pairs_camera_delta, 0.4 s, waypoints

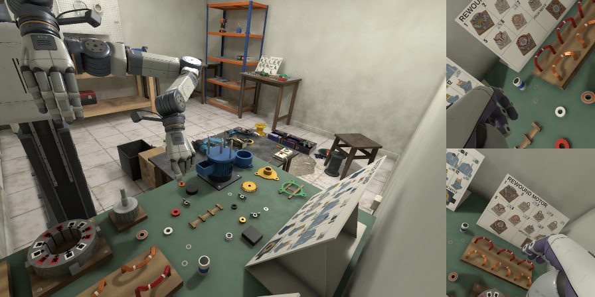R -318 -87 433, -6 88 48, 59 41 -69, 96, tips 15 -12 123, 21 106 124, 4 106 125, -13 107 122, -28 104 102. L -144 85 629, -6 88 48, -40 -46 79, 25, tips 16 -19 106, 16 -75 107, 6 -43 74, -10 -40 66, -21 -39 60. Base. Camera 537, 6 -88 -48

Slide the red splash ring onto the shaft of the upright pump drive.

R: ring ring_x=+0 ring_y=+0 ring_z=+0 | L: position x=-1 y=+14 z=+8 grip=-1 thumb thumb_x=+1 thumb_y=+0 thumb_z=+0 index index_x=+0 index_y=+0 index_z=+0 middle middle_x=+0 middle_y=+0 middle_z=+1 ring ring_x=+0 ring_y=+0 ring_z=+0 little little_x=+0 little_y=+0 little_z=+0 | base forward=+0 left=+0 turn_left=+0.0
